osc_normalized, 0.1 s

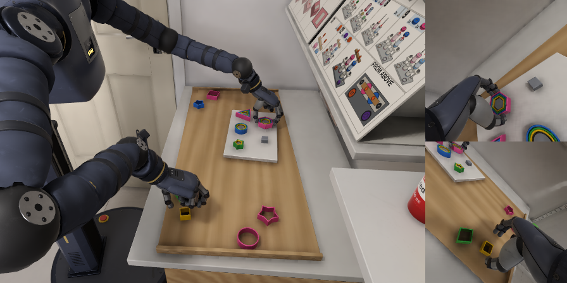R 327 -249 64, 0 0 -100, 100 2 0, 57, tips 15 11 124, 23 83 125, 6 83 126, -9 40 66, -21 39 60. L 651 121 48, -1 -1 -100, -97 26 0, 47, tips 15 -15 124, 24 -77 125, 6 -77 125, -10 -42 56, -22 -42 51. Base. Camera 336 -756 660, 10 78 -62, 99 -13 0

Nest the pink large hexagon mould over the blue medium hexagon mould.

[0.000, 0.000, 0.000, 0.000, 0.000, 0.000, -0.19, 0.000, 0.000, 0.000, 0.000, 0.000, 0.000, 0.000, 0.000, 0.000, 0.000, 0.000, 0.000, 0.000, 0.000, 0.000, 0.002, 0.000, -0.005, 0.000, 0.000, 0.000, 0.33, 0.000, 0.000, 0.000, 0.000, 0.000, 0.000, 0.000, 0.000, 0.000, 0.000, 0.000, 0.000, 0.000, 0.000, 0.000, 0.000, 0.000, 0.000]
